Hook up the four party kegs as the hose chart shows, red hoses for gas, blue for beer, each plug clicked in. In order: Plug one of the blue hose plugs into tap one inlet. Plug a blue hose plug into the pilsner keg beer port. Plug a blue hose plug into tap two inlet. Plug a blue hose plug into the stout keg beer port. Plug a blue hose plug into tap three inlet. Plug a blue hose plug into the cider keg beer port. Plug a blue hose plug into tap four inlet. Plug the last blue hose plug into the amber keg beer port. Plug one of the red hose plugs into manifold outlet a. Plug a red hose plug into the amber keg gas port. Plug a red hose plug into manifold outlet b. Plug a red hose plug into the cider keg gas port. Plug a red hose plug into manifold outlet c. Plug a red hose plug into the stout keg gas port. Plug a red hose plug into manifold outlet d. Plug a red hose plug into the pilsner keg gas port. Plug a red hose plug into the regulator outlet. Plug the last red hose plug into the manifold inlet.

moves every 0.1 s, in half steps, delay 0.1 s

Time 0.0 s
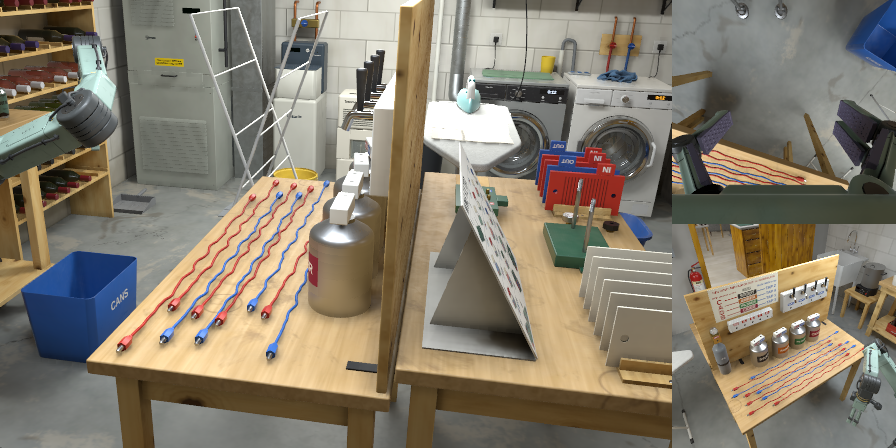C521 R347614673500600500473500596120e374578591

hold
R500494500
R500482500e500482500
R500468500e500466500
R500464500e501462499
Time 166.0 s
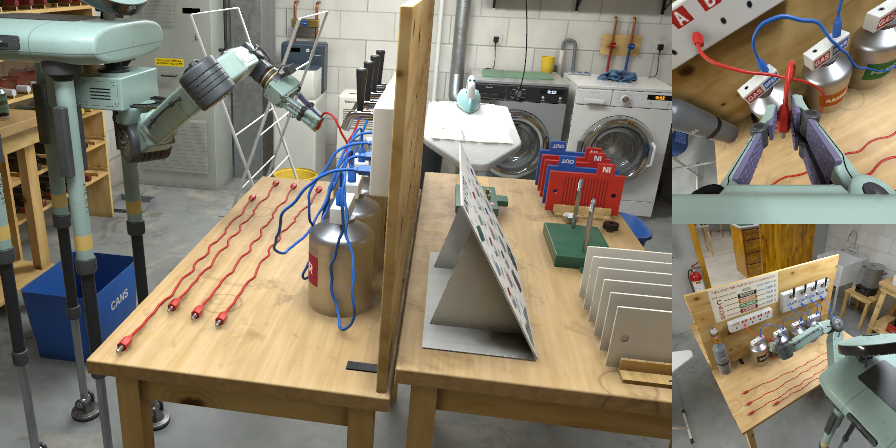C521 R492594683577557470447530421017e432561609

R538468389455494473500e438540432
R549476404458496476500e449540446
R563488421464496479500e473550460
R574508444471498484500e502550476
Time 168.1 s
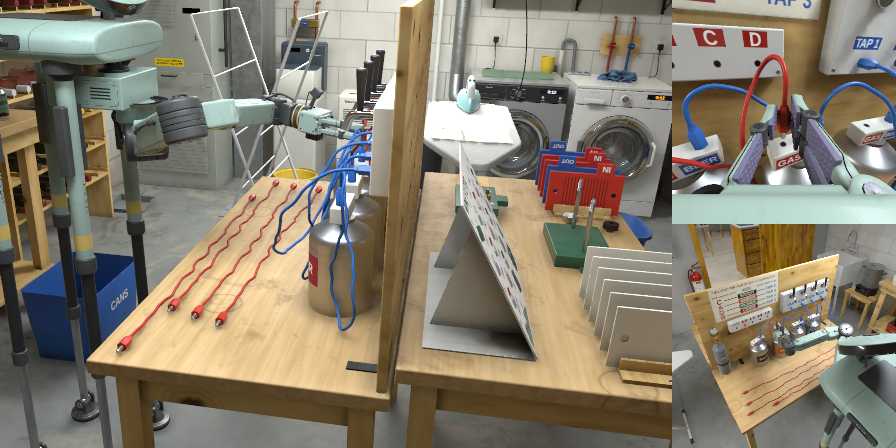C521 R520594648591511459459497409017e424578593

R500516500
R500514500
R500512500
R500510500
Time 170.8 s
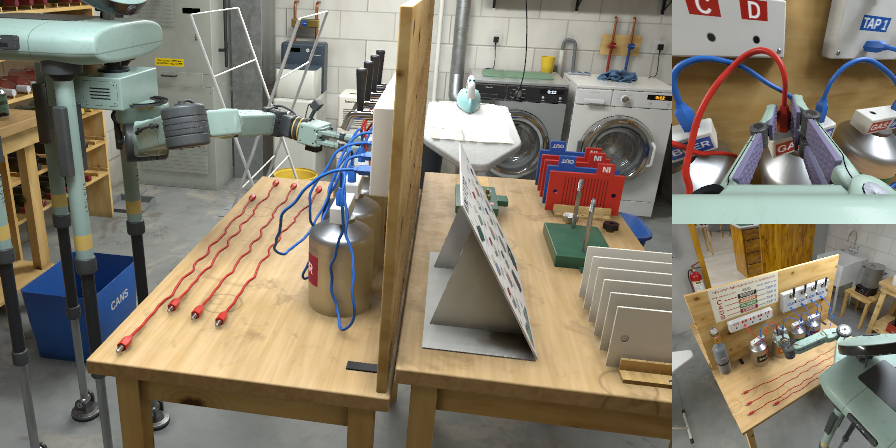C521 R520602648591511459459496409019e426582593

R500496500
hold
hold
hold
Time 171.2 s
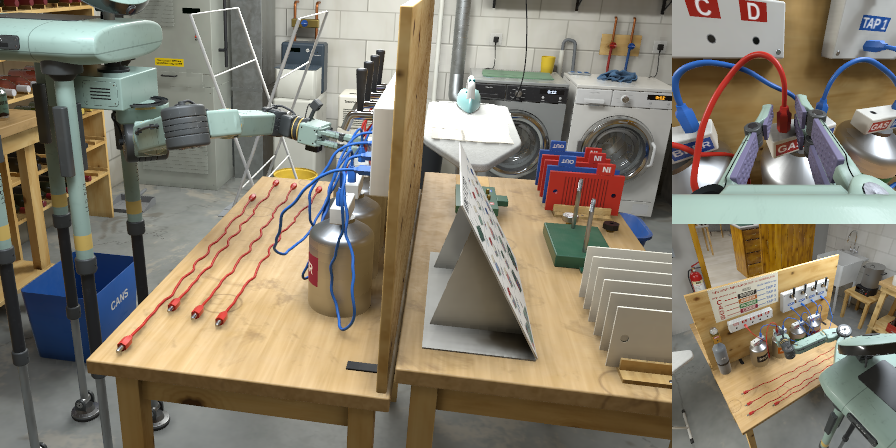C521 R520602648591511459459497409027e425582592

hold
hold
hold
R490498504
R477496511501502501500
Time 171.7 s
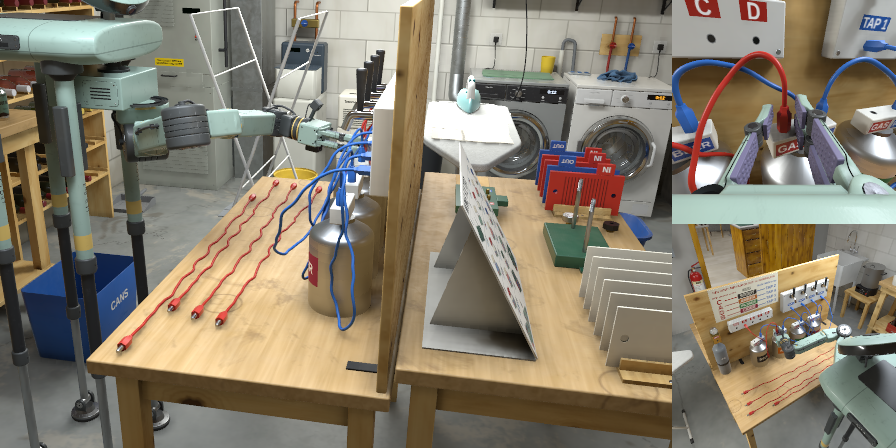C521 R520602648591511459459497409027e426582592

R457492522508504503500
R443488527517502509500
R440484521531482523500
R442480511543464539500
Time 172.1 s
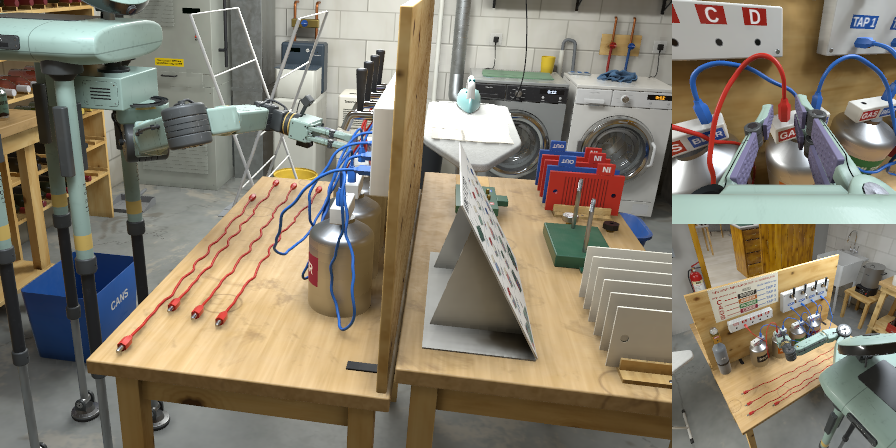C521 R512600652590515459458501409027e426581593

R440474507554466548500
R436474511557478554500
R435480513557494554500
R436486503553510549500
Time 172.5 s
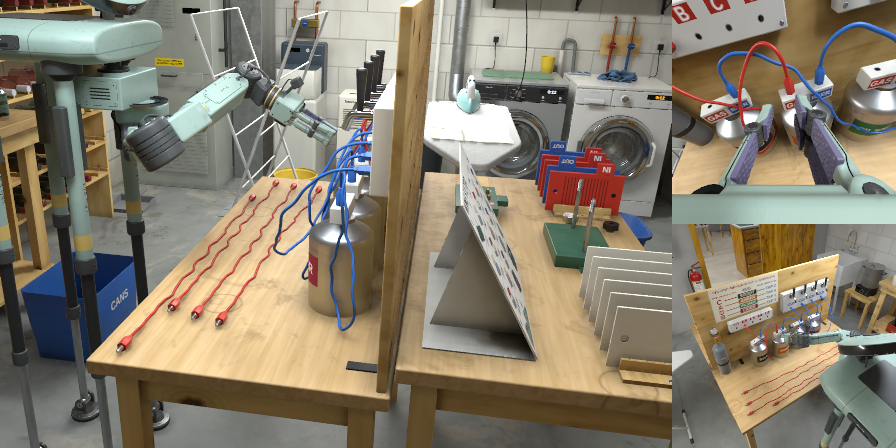C521 R499596654584553488473522406027e411589583

R441494482553524547500
R449502458553534541500e475516488
R461514433554546531500e454532480
R465520414553556524500e441540479
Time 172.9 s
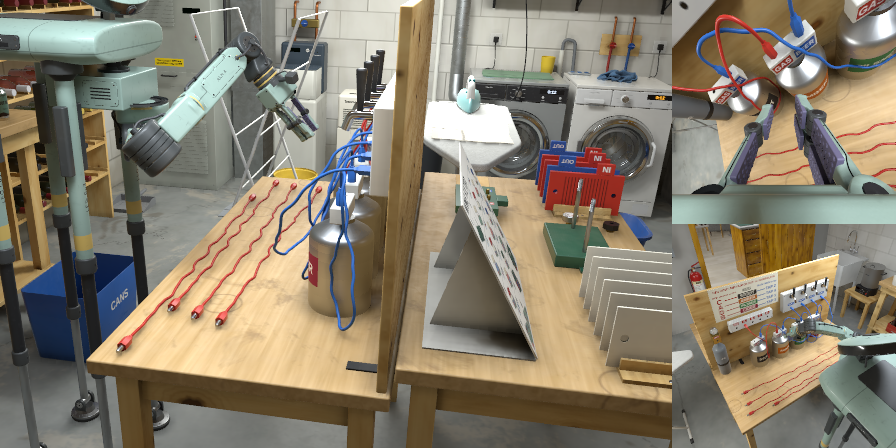C521 R487594651563578503451543424027e408592582

R470524407550562521500e437542480
R470526404549566522500e434538483
R468528406546570522500e432528487
R467526407543572519500e421506492
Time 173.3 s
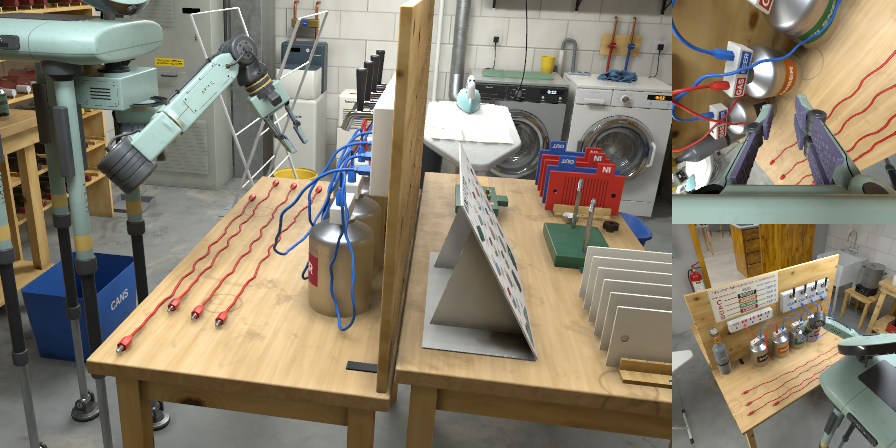C521 R481599633552585509420552471027e395600578

R466526406542576521500e410490495
R465526409539576521500e422490500
R467528413535574519500e439496503
R467528413535576519500e445506503
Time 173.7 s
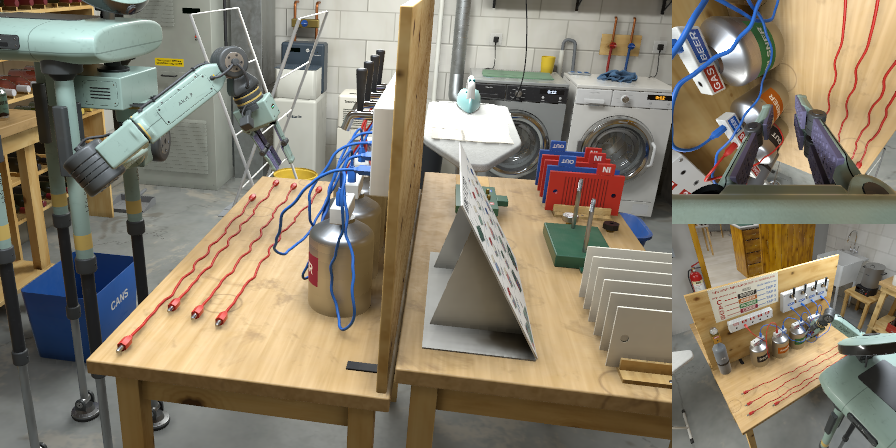C521 R475603616545589510412542524027e379601576

R465526411532578519500e452500504
R465528411529578519500e456494506
R468528414525578518500e462492506
R470530413522578518500e467492506
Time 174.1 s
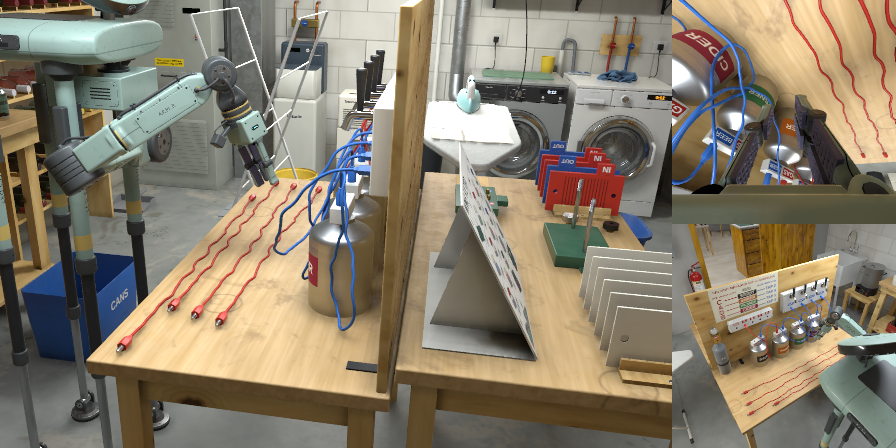C521 R467610596537592509440516578027e369601577

R471528417521576516500e473488506
R471528417518576516500e476484506
R472528416515578516500e483484505
R474528414512580516500e486482505
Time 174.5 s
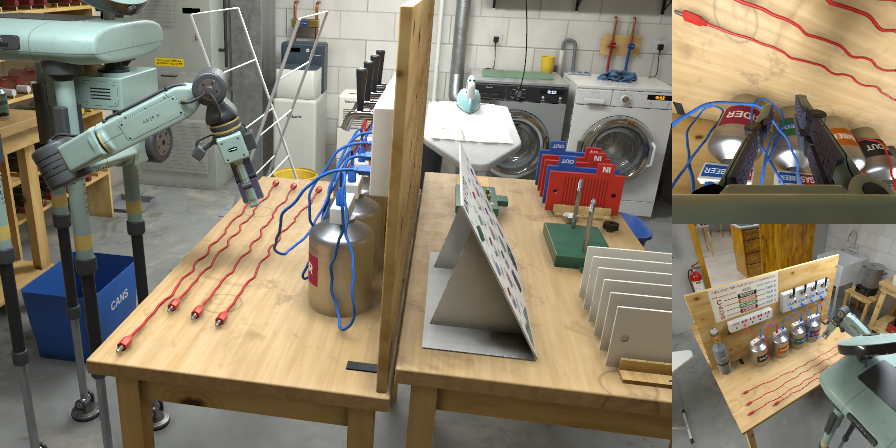C521 R461616578530595506489497599027e362599578

R477528415511580514500e493482504
R478526419507578513500e500480503
R479528417505580511500e504482502
R482526420503580511500e511482500
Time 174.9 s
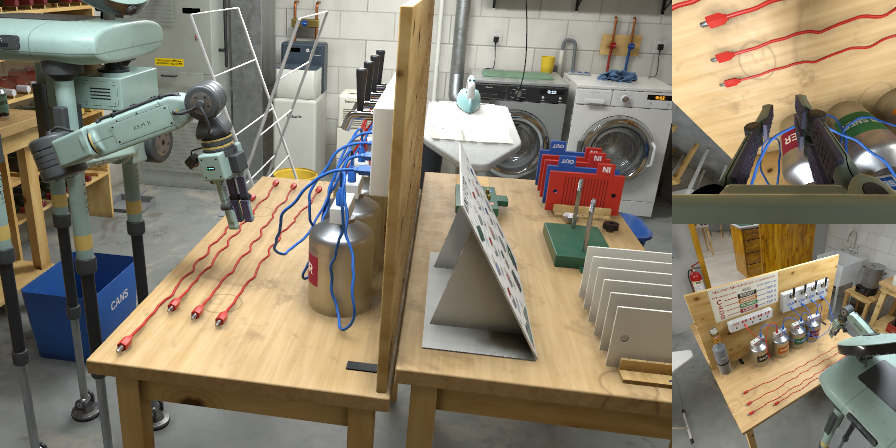C521 R456622561521598499545491589027e361596579

R485526418501584510500e518480499
R486526419498584510500e526482498
R489528428497584508500e526488498
R493532435496584507500e534492495
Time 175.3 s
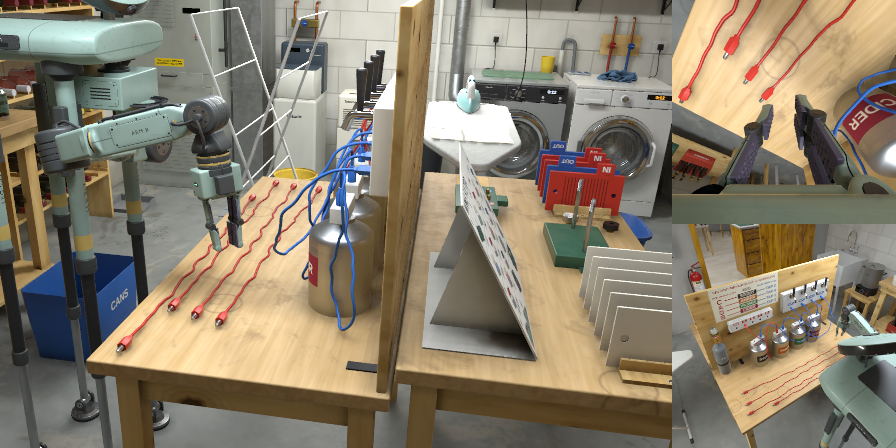C521 R453626546513599493583493555027e364592579

R500536450494578506500e530498496
R505536468493568504500e527502496
R505534485496546501500
R503528494499524501500
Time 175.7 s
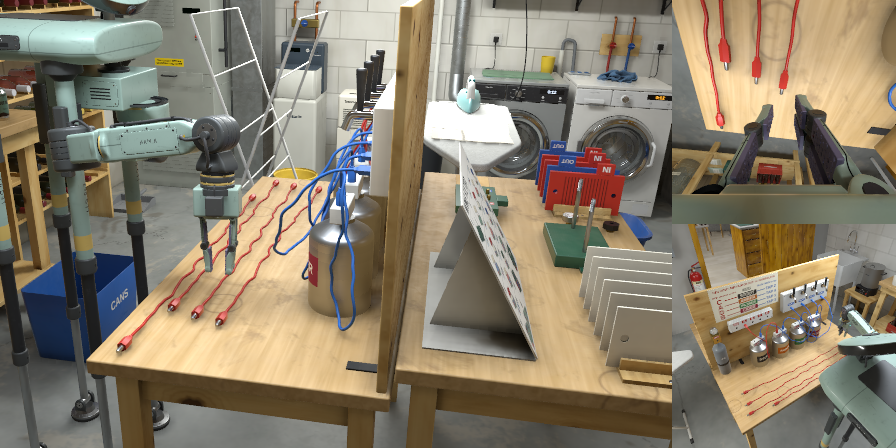C521 R452634533500599486600499495027e371592578

R499518499501510501500
hold
hold
hold
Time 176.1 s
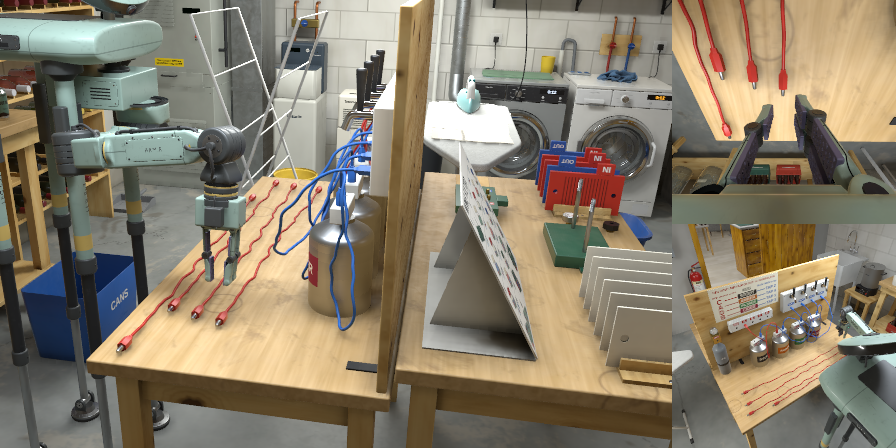C521 R452638532498599486599500484027e372593578

R501512504
R501528510499502499500
R502554517
R502572520499502501500e487528498
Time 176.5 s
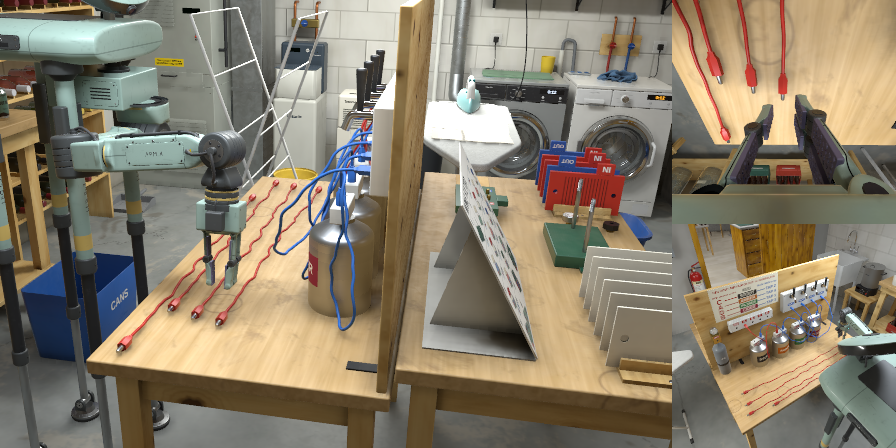C521 R452642534498599485599500483027e372595578

R502578520499502501500
R502570514
R500556508
R500540503
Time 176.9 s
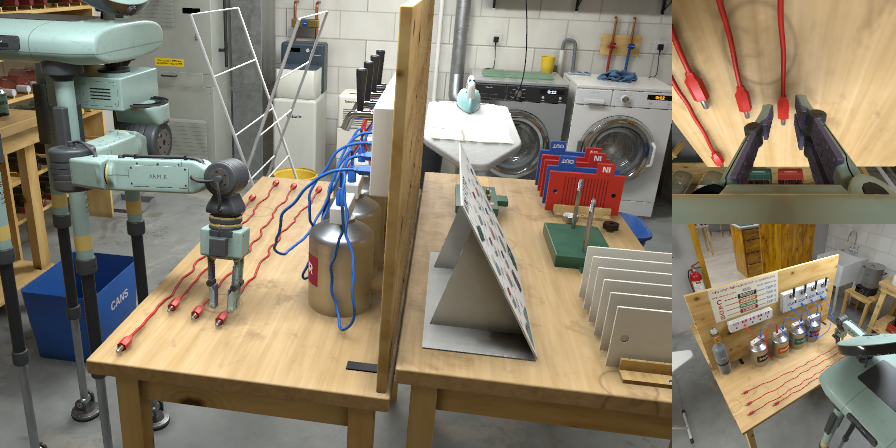C521 R453657537497599485598500482027e369601577

R500522500
R500512500
hold
hold
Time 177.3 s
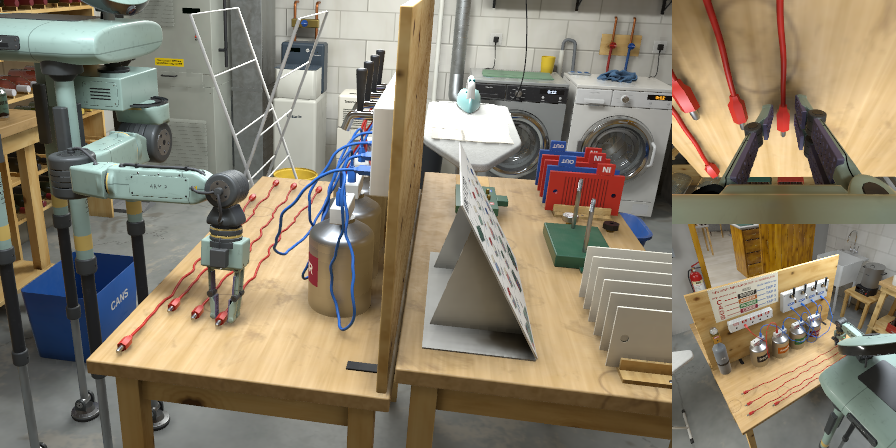C521 R452661537497599485598500482027e369605577

hold
R500502500500500500473
hold
hold
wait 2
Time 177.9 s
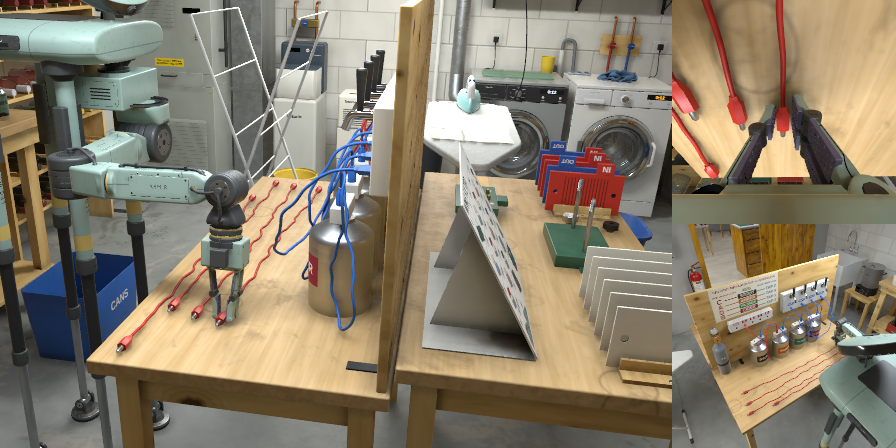C521 R453661537498599484598500482016e369605577

hold
hold
hold
hold
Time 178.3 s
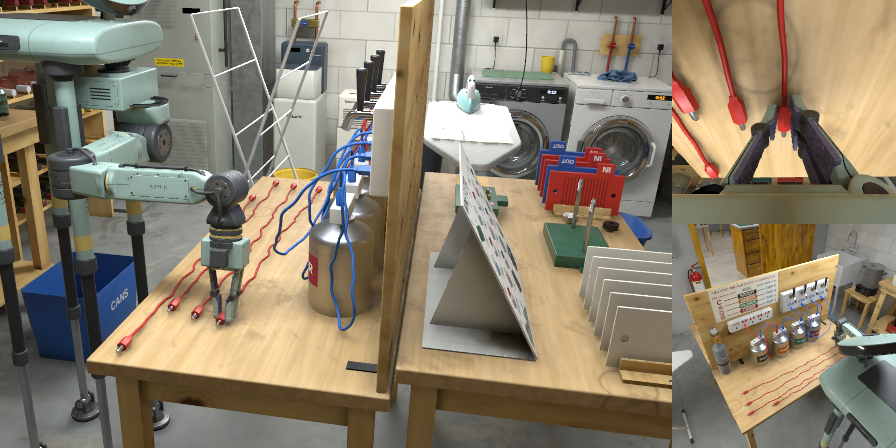C521 R453661537498599484598500482015e369605577

hold
R500492500
R501478501503498500500
R503452506503496500500e506474500
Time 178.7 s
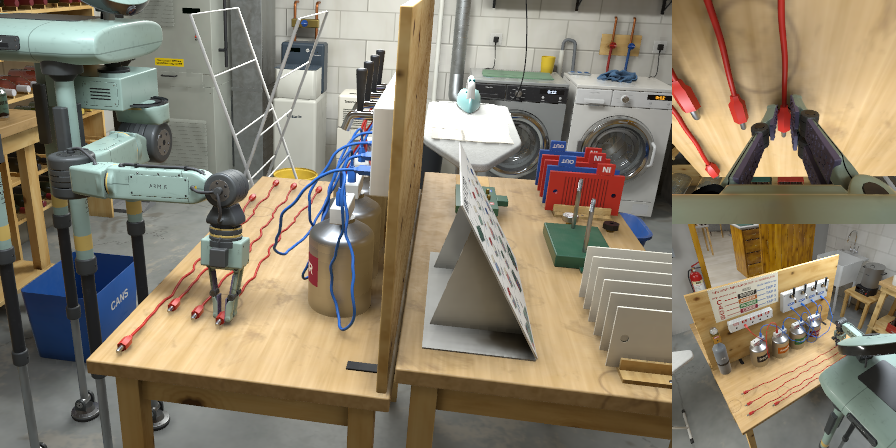C521 R452660538497599485598500482015e369605577

R505428511504494499500e507458502
R510404516507488499500
R512392522510486499500
R515382527510482499500e520448506
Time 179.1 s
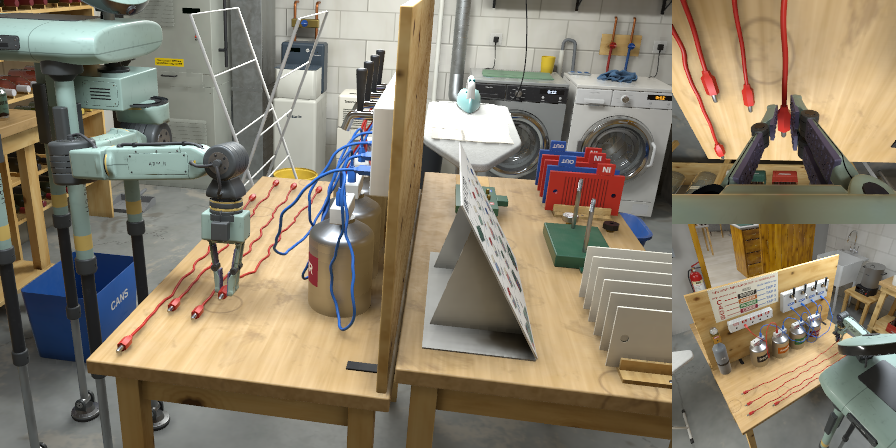C521 R453648539499599488599500487015e370598577

R516388534511482497500e517432512
R516398548513480496500e514428514
R518412566514480495500e510446513
R522428584514478495500e505470509
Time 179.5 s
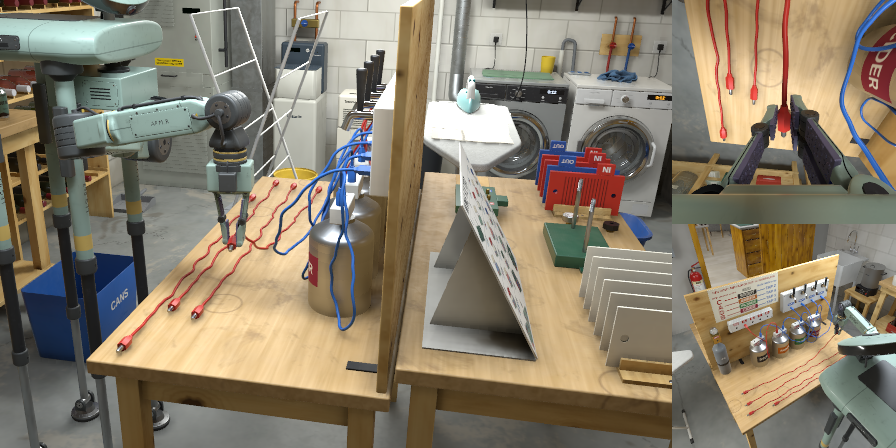C521 R457622549502600497600498502015e373585580

R523442600517478495500e507484504
R526448611519476493500e507492502
R524450615520476492500e511496500
R524452615519476491500e511496500
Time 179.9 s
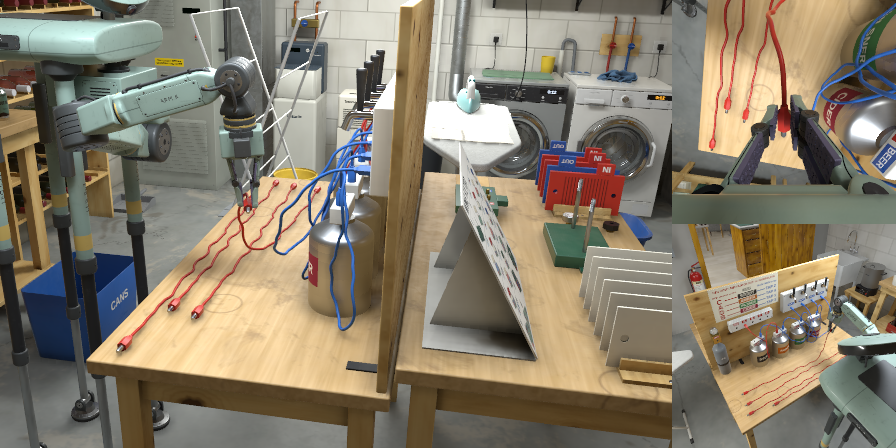C521 R461611566506600506599493516015e374580581

R524454615519476491500e514498500
R524452615517476489500e520498500
R525452617517476489500e525498501
R525452617519478488500e528496501
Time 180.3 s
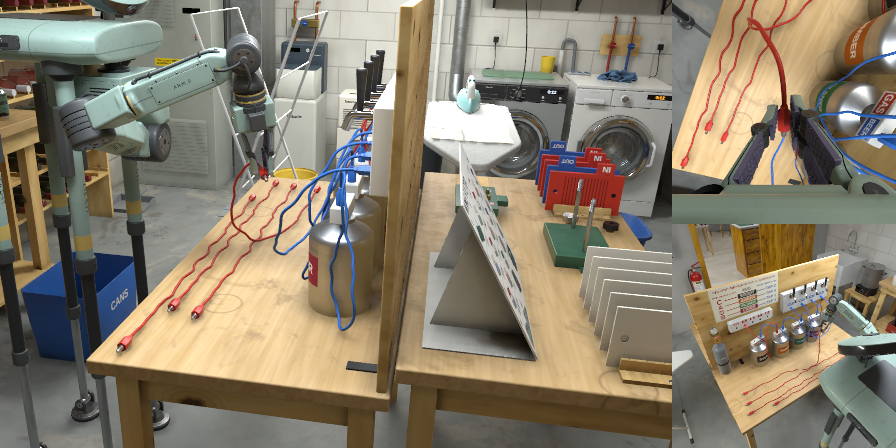C521 R466600592511597521593482533015e377579581

R525450617517478486500e533498499
R524452612517478486500e534498501
R525452614516478485500e538498502
R528454614516478485500e545498504
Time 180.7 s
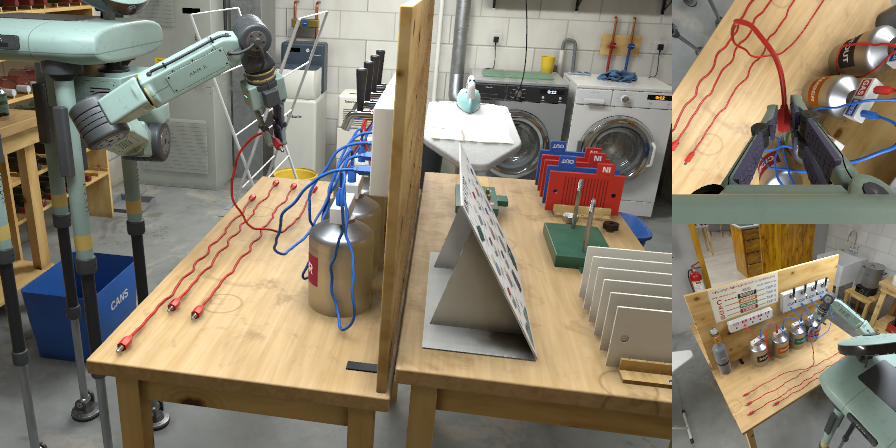C521 R471589616516593534584470544015e384578581

R533456615516476482500e559510501
R541466613515472481500
R550478607513470479500
R560488606510468476500
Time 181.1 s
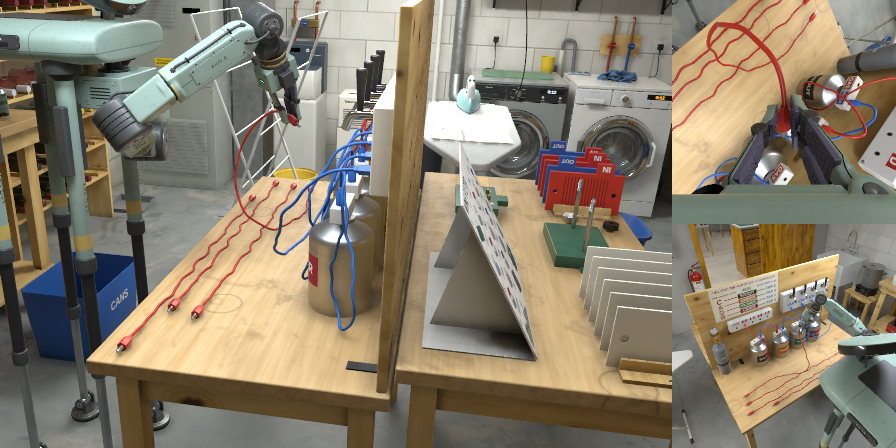C521 R478581639520587546570455555015e395578582

R567494605508468473500e582514519
R571498604506468472500e581512525
R572500602506468472500e583514529
R575500599508468470500e584518533
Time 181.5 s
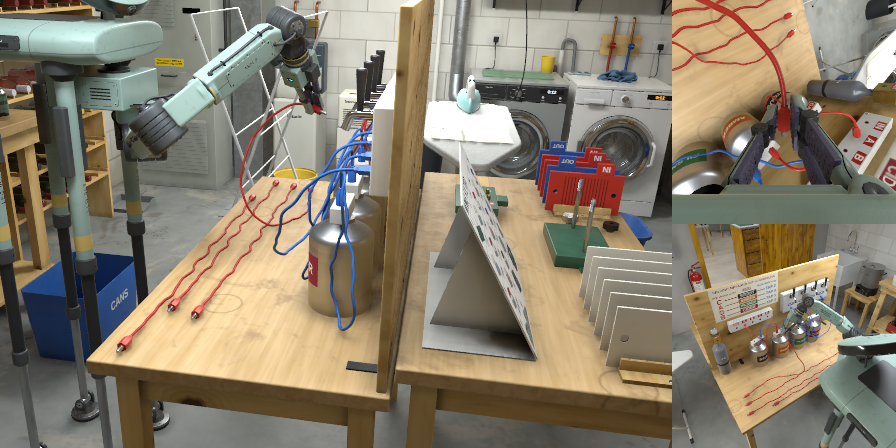C521 R492580661523580555547442566015e413581586

R578500591506472472500
R586502573505476473500
R595504553505480476500
R603508524505486482500e565520543
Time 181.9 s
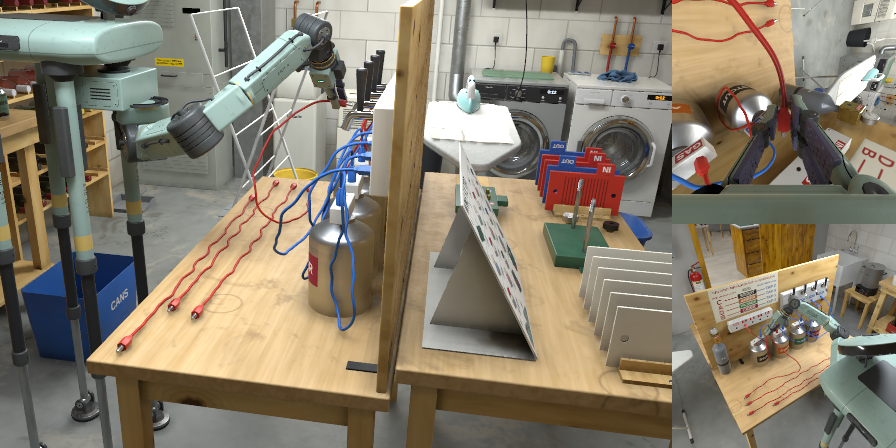C521 R508580679525574563521433571015e430584595

R603510501503490486500e553510541
R592508490502496490500
R575508486502498493500
R553504489
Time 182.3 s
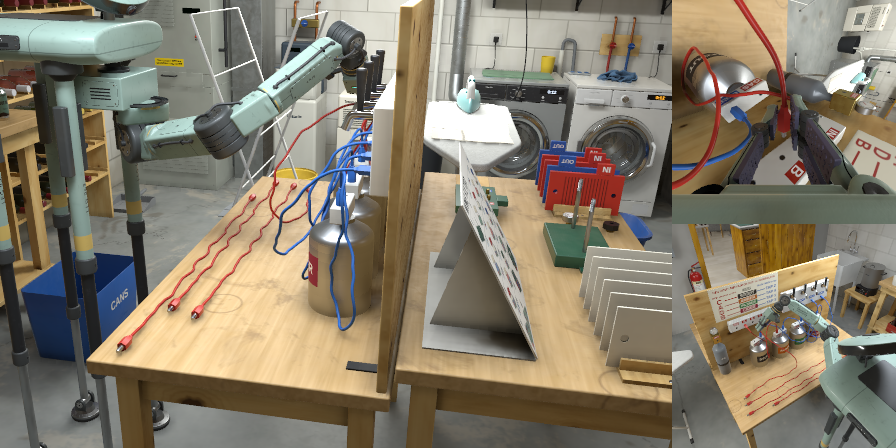C521 R527581680526570566510430570015e442586604

R530502491
hold
R504502496
R501502499
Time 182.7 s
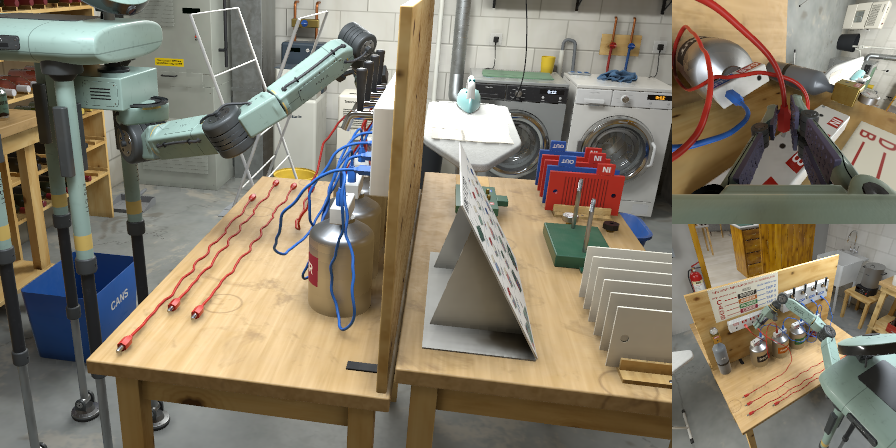C521 R533581679527570567509429570015e446587608

hold
hold
hold
hold
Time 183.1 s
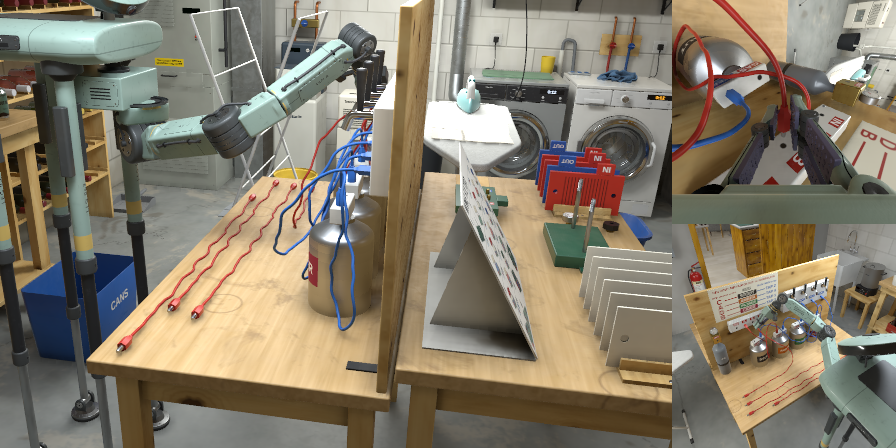C521 R533582679527570567510429570015e446587608

hold
hold
hold
hold
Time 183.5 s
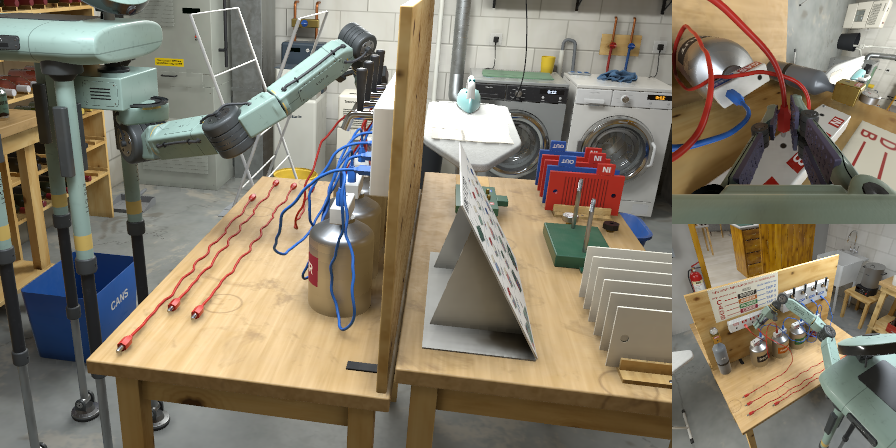C521 R533582679527570567510429570015e446587608

hold
R509498497
R516496493
R519496493
